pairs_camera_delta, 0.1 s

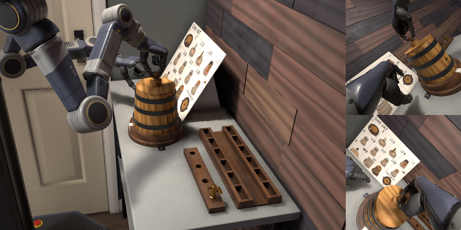R -60 -142 1207, 3 85 53, 88 -27 38, 9, tips 14 31 123, 15 66 125, 6 45 63, -10 43 56, -22 42 51. L -119 -120 1381, 51 83 23, -77 33 54, 37, tips 15 -11 125, 15 -83 125, 6 -43 74, -10 -40 66, -22 -39 60. Base. Camera 703, 3 -87 -50

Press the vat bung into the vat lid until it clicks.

R: position x=+1 y=+6 z=+3 rotation rx=+0.0 ry=+0.0 rz=+0.0 grip=-9 thumb thumb_x=+6 thumb_y=+41 thumb_z=-22 index index_x=+9 index_y=-42 index_z=-23 middle middle_x=+0 middle_y=+0 middle_z=+0 ring ring_x=+0 ring_y=+0 ring_z=+0 little little_x=+0 little_y=+0 little_z=+0 | L: position x=+0 y=+0 z=+0 grip=+1 thumb thumb_x=+0 thumb_y=+0 thumb_z=+0 index index_x=+0 index_y=-1 index_z=+0 middle middle_x=+0 middle_y=+0 middle_z=+0 ring ring_x=+0 ring_y=+0 ring_z=+0 little little_x=+1 little_y=+0 little_z=+0 | base forward=+0 left=+0 turn_left=+0.0
